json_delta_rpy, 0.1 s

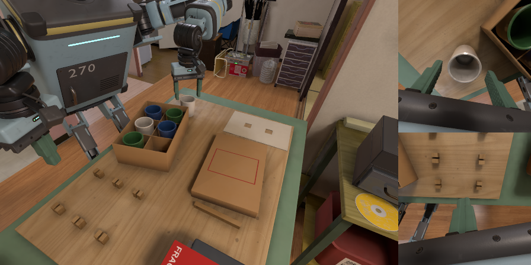R 470 -280 163, 1 0 -100, 50 -87 0, 0. L 407 188 101, -1 1 -100, -50 -86 0, 74. Base. Camera 873 -297 477, -49 59 -64, 75 66 4

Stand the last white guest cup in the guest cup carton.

{"left": {"position": {"x": 0.2, "y": -0.3, "z": -4.5}}}
